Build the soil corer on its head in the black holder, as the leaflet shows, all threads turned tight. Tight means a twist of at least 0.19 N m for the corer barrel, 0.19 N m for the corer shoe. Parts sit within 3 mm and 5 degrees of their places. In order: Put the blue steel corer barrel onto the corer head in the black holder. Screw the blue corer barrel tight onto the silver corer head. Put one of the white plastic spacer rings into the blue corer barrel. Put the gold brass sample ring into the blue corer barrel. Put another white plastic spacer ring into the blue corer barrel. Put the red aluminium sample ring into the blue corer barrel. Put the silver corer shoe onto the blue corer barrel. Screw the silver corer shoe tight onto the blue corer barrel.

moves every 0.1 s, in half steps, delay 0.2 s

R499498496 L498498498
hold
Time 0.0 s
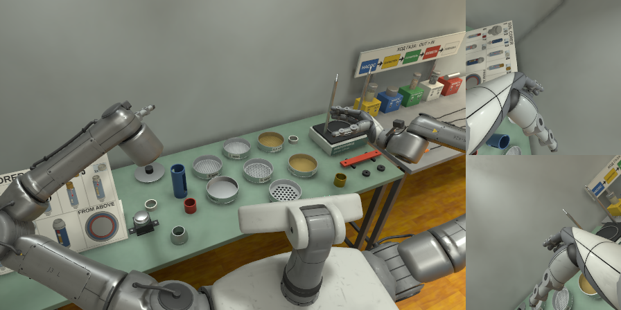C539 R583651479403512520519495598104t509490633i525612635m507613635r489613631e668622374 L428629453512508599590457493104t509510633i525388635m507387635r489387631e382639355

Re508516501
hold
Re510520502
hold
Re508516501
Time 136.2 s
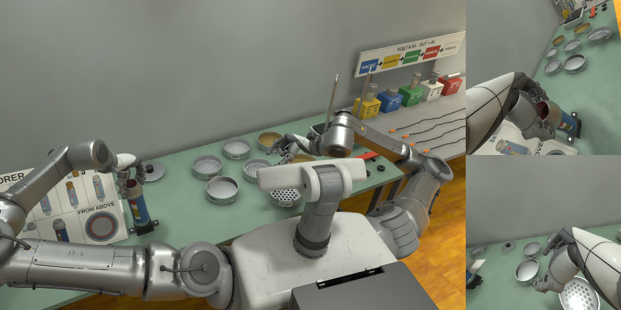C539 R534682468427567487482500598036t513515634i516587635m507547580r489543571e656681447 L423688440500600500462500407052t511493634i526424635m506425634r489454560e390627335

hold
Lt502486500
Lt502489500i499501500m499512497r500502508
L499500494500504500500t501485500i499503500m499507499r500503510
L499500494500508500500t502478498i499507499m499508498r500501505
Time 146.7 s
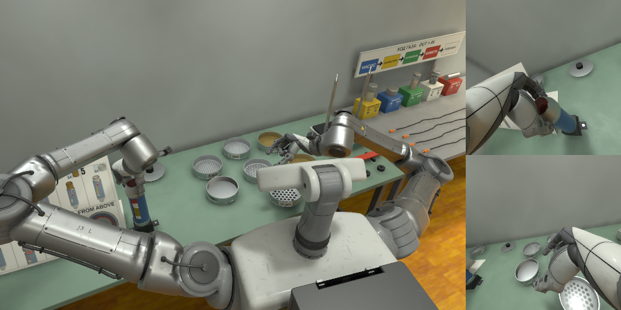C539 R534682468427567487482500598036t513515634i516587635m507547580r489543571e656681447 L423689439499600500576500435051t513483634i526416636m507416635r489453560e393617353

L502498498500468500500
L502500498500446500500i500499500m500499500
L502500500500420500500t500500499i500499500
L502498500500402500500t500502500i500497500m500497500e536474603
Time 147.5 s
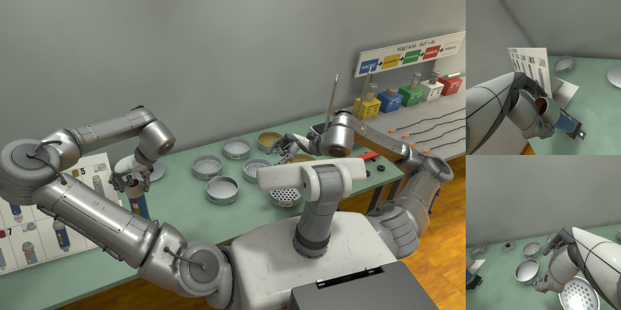C539 R534682468427567487482499598036t513515634i516587635m507547580r489543571e656680447 L423688440500600501599500516064t512490634i526409636m507410635r489454562e402612379

L500498498500392500500r500500504e525498549
L500498498500392500500r500500503
L500500498500390500500e500522522
L498500498500392500500
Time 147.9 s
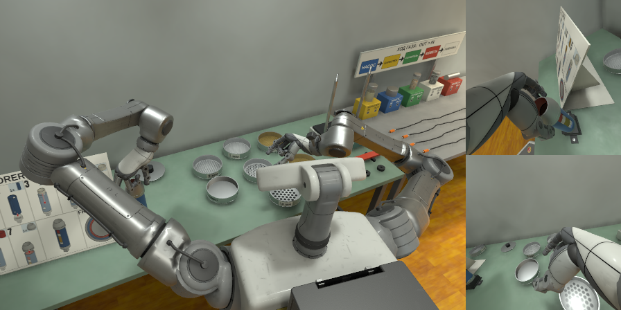C539 R534682468427567487482499598036t513515634i516587635m507547580r489543571e656680447 L423688440499600501558500582066t512490634i526409636m507408635r489456570e406612388

L498498498500392498500
L498498498500392498500
L501500496502392498500
L501500496502390498500
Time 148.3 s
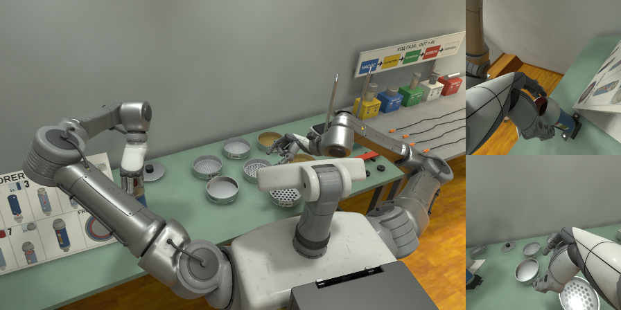C539 R534682468427567487482499598036t513515634i516587635m507547580r489543571e656680447 L423688440499600500482500598066t512490634i526409636m507408635r489456571e402618387

L501498496502390498500
L498498498502392498500
L500498498502392498500
L501498496502392498500
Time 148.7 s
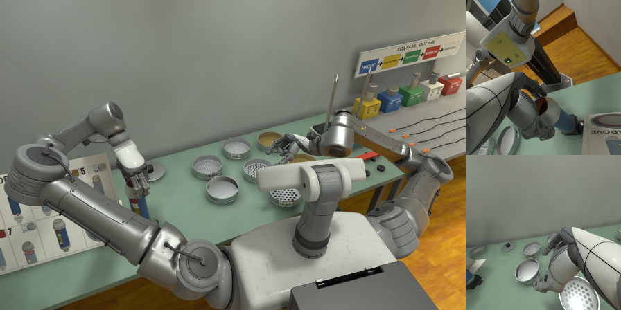C539 R534682468427567487482499598036t513515634i516587635m507547580r489543571e656680447 L423688440498600500417499556066t512490634i526409636m507408635r489456571e395621373

L501498496502390498500
L500498498504390499500
L500498498504390499500
L503496496504392499500
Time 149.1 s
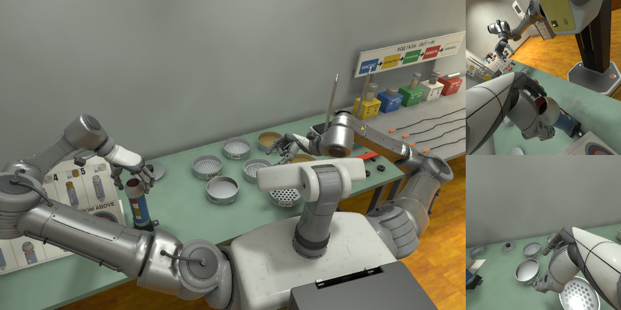C539 R534682468427567487481499598036t513515634i516587635m507547580r489543571e656681447 L422689439499600499402498479066t512490634i526409636m507408635r489456571e390624352

L503496496504398499500
L504496499504406501500
L502496500504432501500
hold
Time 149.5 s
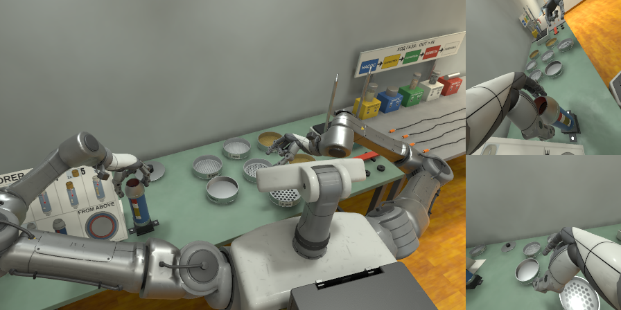C539 R534682468427567487482499598036t513515634i516587635m507547580r489543571e656681447 L422689439500600499444499417066t512490634i526409636m507408635r489456571e390627336

hold
L502498498500500500500
hold
hold
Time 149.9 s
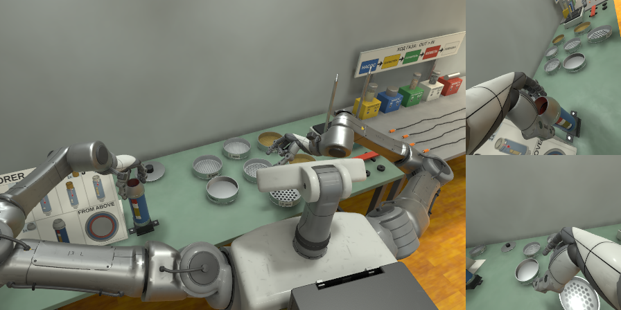C539 R534682468427567487482500598036t513515634i516587635m507547580r489543571e656681447 L422689440499600500463500407066t512490634i526409636m507408635r489456571e390627335

L502498498500504500500t500498500m500501500
L502498498500512500500t501495501i500503500m500504500
L502498498500532500500t501492501i500507500m500508500
L502498498500554500500t502490500i500510500m500510500
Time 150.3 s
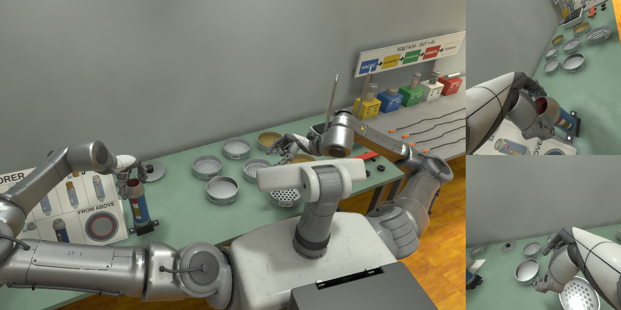C539 R534682468427567487482499598036t513515634i516587635m507547580r489543571e656681447 L422689439500600500460500409063t512488634i526409636m507410635r489456571e390627335

L500500498500578500500t501495500i500511500m500511500
L500500498500598500500t500495499i499503499m500503499
L500500498500606500500t501481496i498508498m500508497r500500498
L500500498498608500500t503467492i498514497m499514495r500500497
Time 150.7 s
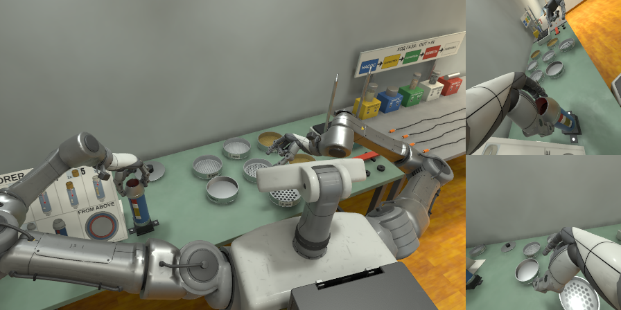C539 R534682468427567487482499598036t513515634i516587635m507547580r489543571e656681447 L423688439500600500418500442053t513486634i526416636m507416636r489456571e390626344

L502500498498610502500t503465491i498518497m499517495r500500497
L502500498500608502500t503465491i499520497m500520495r500500497
L503498496500610502500t503465491r500500497
L503500496497608504500t503464491m500519495r500500497e528492602
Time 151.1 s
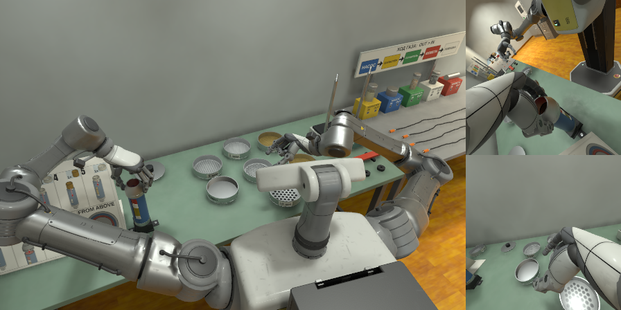C539 R534682468427568487482499598036t513515634i516587635m507547580r489543571e656680447 L422689440500600501402500517051t513483634i526415635m506416635r489456567e391626364

L500500498497608504500t503464490r500499497
L500500498497610504500t503463490r500499497
L500500498497610504500t503463490r500499497e534488566
L500500498499608504500t503463490
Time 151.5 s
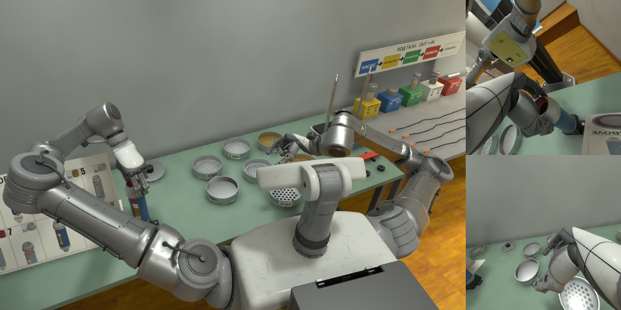C539 R534682468427567487482499598036t513515634i516587635m507547580r489543571e656680446 L423689440501600501444500583051t513483634i526416636m506416635r489455563e397625381

L500500498499608504500t503463490r500499498e535464536
L498500498499610504500t503463490e539448524
L498500498499610504500t503463490r500499499e533448509
L498500498500608502500t503463490
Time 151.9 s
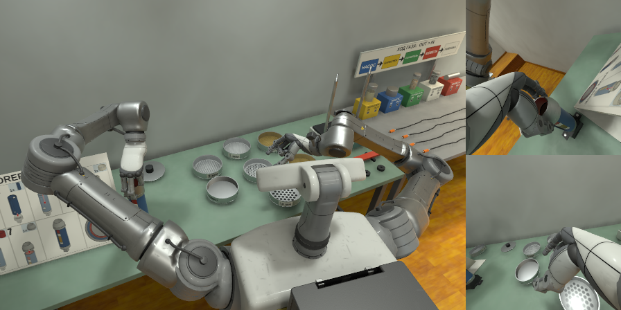C539 R534682468427567487482499598036t513515634i516587635m507547580r489543571e656680447 L423689440501600500520500598051t513483634i526416636m507416635r489454561e404617389

L498500498502610502500t503463490r500499500
L498500498502610502500t503464490e495480467
L498500498502610502500t503464490
L498500498502606502500t503463490
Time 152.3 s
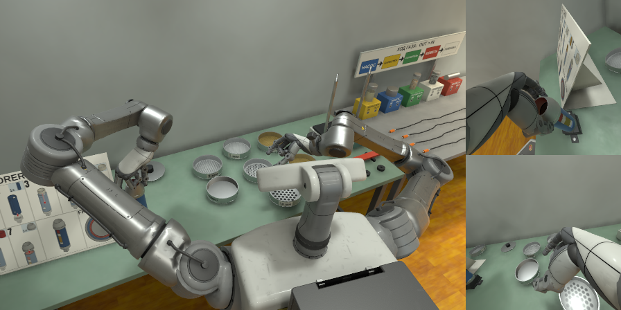C539 R534682468427567487481500598036t513515634i516587635m507547580r489543571e656681447 L423689439500600500584500554051t513483634i527416636m507416635r489453560e404611384

L498498500502600500500t502464490e473500431
L498500500500594500500t502464490i497519496
L500500498502584500500t502464490
L500498498502574500500t502463490
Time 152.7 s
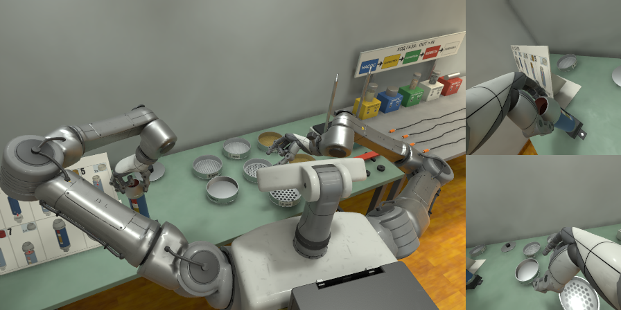C539 R534682468427567487481499598036t513515634i516587635m507547580r489543571e656680446 L423689439500600499599500484051t513483634i526416636m506416635r489453560e399611370

L500498498502564500500t502464490
L500498498502554500500t502464490
L500498498502532500500t502464490
Lt502464490
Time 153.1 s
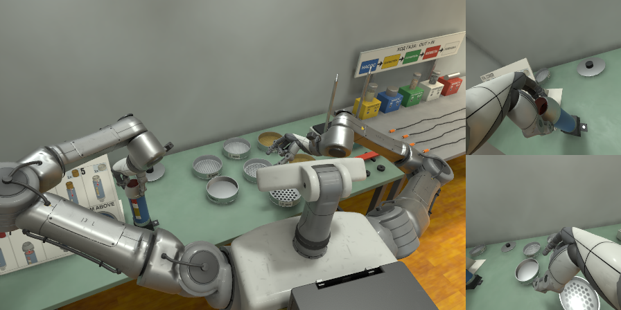C539 R534682468427567487482500598036t513515634i516587635m507547580r489543571e656680446 L423689439499600500580501440051t513483634i525416636m506416635r489453560e394616356

Lt502464490
Lt502464490
Lt502464490
Lt502464490
L500498500500500500500t502464490
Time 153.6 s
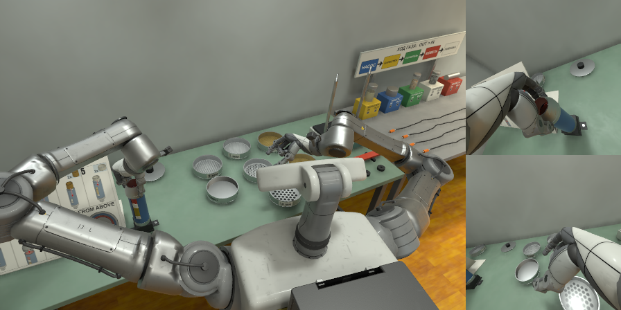C539 R534682468427567487482499598036t513515634i516587635m507547580r489543571e656680447 L423689439499600500577501436051t513483634i526416636m506416635r489453560e393617354

L498500500t501464490
Lt501463490
Lt501463490
Lt501463490
Lt501463490
Lt500481497i499509499m500509498
L500498498500496500500t500499500i500501500m500501500
L500498498500480500500t500501500i500499500m500499500
L500500498500458500500
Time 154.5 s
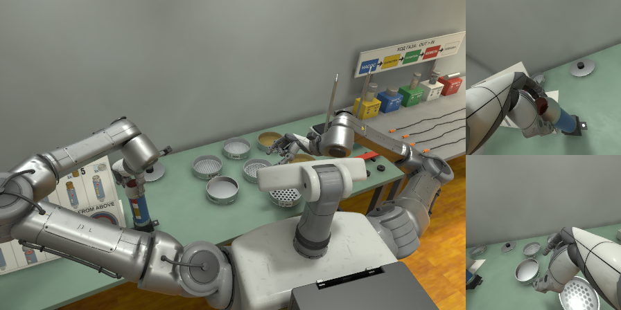C539 R534682468427567487482499598036t513515634i516587635m507547580r489543571e656680446 L422689440499600500577500436052t513484634i526416635m506416635r489453560e393617354

L500500498500434500500t500499500i500499500m500499500
L502498498500410500500t500499500i500499500m500499500
L502498500500396500500t500503500i500495500m500495500e540478604
L502498500500392502500t499506500i500492500m500493500r500502505
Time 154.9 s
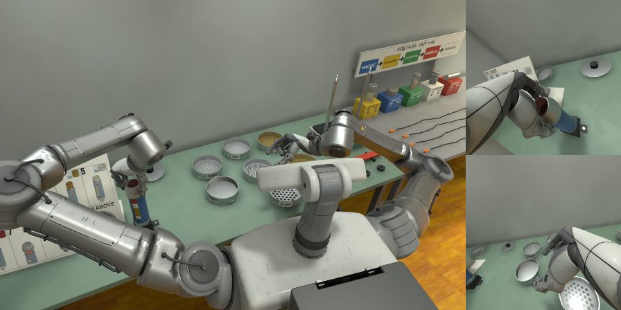C539 R534682468427567487482499598036t513515634i516587635m507547580r489543571e656680447 L422689439500600500595500469056t512487634i526414636m506415636r489453560e397614367

L502498498500392502500i500495500r500503507
L500498498500392500500t500502500m500498500r500503507e529500570
L500500498500392500500t500499500r500501506e530494555
L500498498500392500500t500498500
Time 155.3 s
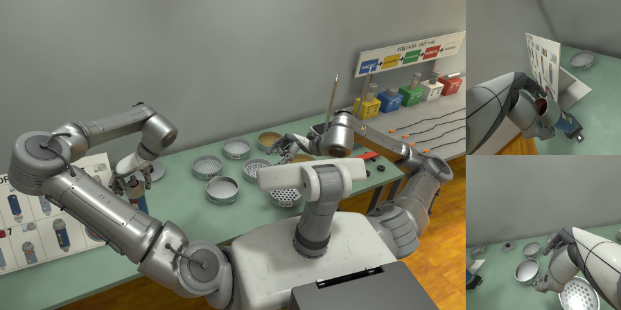C539 R534682468427567487482499598036t513515634i516587635m507547580r489543571e656680447 L423689440500600501589500545068t512492634i526408636m506408636r489456566e404612383

L500498498498416500500
L500498498498458500500r500500501
hold
hold
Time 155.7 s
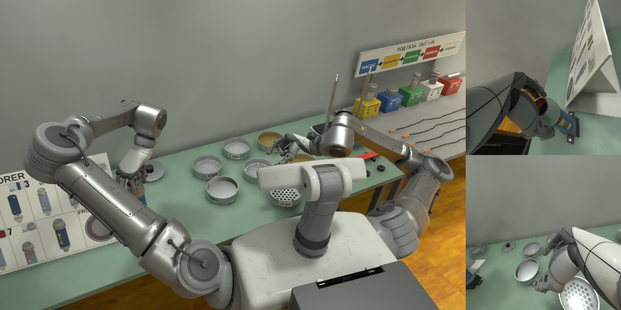C539 R534682468427567487482500598036t513515634i516587635m507547580r489543571e656680447 L422689440499600500542501591066t512490634i526408636m506408636r489456571e406614389

hold
L500500500502504498500t500497500i500503500m501504500
L498500500502512498500t501494500i500507500m501507500
L500498498500530500500t501491500i500509500m500510500e506490499
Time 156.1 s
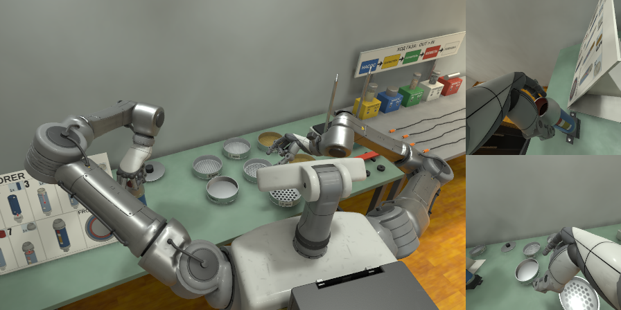C539 R534682468427567487482499598036t513515634i516587635m507547580r489543571e656680447 L423689440499600500542501591066t512490634i526408636m506409636r489457571e406614389

L503498496500552500500t502490500i500510500m500510500
L503498496500578500500t500501500i500511500m500500499
L500498498500596500500t501488499i499505499m500506498r500500499e495484471
L500498498500604502500t502473495i498510498m499512496r500500497
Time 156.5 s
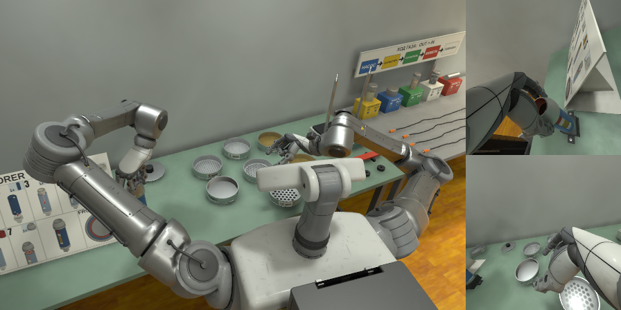C539 R534682468427567487482500598036t513515634i516587635m507547580r489543571e656680447 L422689440500600500565500576054t513486634i526417636m507415636r489457571e406611386

L503498496500606502500t504461490i498515496m499518495
L501498496500606500500t503463490r500500497
L501498496500606500500t503463490i498519496m500520495r500500497e465510413
L499498496500606500500t503463490r500500497
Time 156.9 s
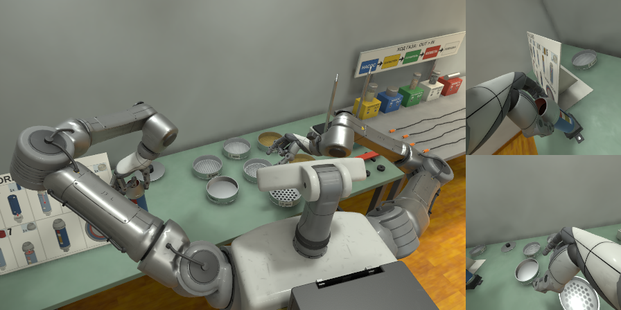C539 R534682468427567487482500598036t513515634i516587635m507547580r489543571e656680446 L423689440500600500599501510051t513484634i526417635m506416635r489457568e401610374

L499498496500606500500t503463490r500500497
L499498496500600500500t503463490r500499497
L499498496502592498500t503463490r500499497
L499498496502584498500t503463490r500499497
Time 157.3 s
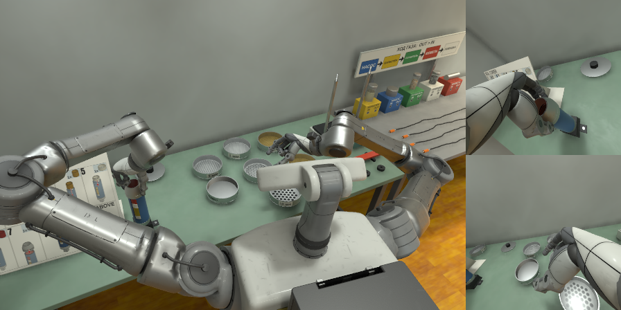C539 R534682468427567487482499598036t513515634i516587635m507547580r489543571e656680446 L423689440499600499579500438051t513484634i526417635m507416635r489456564e393617353

L499498496502574498500t503463490r500499498
L498498498500564498500t503463490
L498498498500554498500t503463490r500498499
L498498498500532498500t503463490m499520494
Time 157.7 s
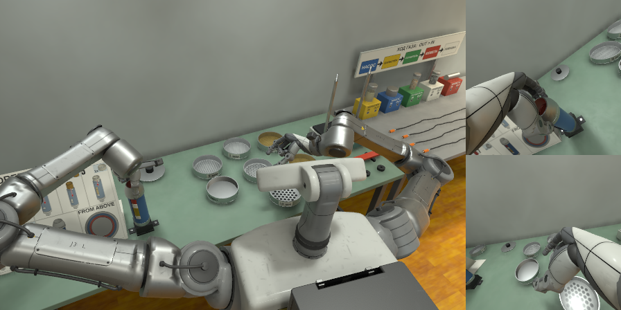C539 R534682468427567487482499598036t513515634i516587635m507547580r489543571e656680446 L423689440499600500532500405051t513484634i526417635m507416636r489455561e390625338

L498498498t503463490
L498498498500502500500t503463490
Lt503463490
Lt503463490
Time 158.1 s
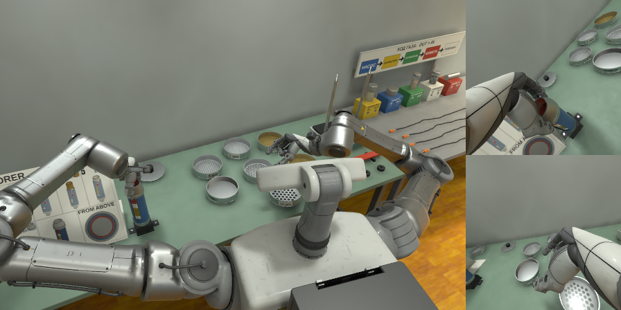C539 R534682468427567487482499598036t513515634i516587635m507547580r489543571e656680447 L423689440499600500512500401051t513484634i526417635m507416635r489453560e390626336

L500498498500498498500t502472494i498514498m500515496
L500498498500496498500t500490499i499505499m500505499
L500498498500488500500t500501500i500499500m499500500
L500498498500468500500m500499500
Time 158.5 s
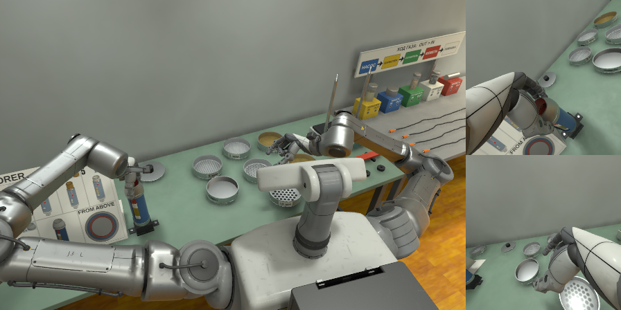C539 R534682468427567487482499598036t513515634i516587635m507547580r489543571e656680447 L423689440500600500513500401051t513484634i526417635m507416636r489453560e390627336

L500498498500446500500i500499500e506472535
L500498498498420500500t500500499m500499500
L502498498498398502500t500502500i500498500m500497500
L502498500500388502500t499506500i499494500m500494500r500501503e531440622
